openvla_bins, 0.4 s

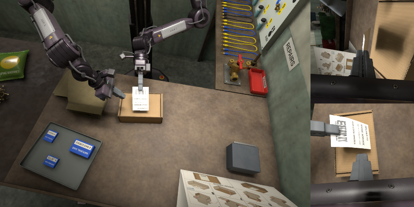R -146 -33 765, 55 41 73, -3 88 -48, 0. L -69 -73 817, -1 100 -2, -2 2 100, 0. Base. Camera 857, 3 -48 -87

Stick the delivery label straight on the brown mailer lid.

128 128 128 128 128 128 0 113 133 128 128 130 130 0 128 128 128
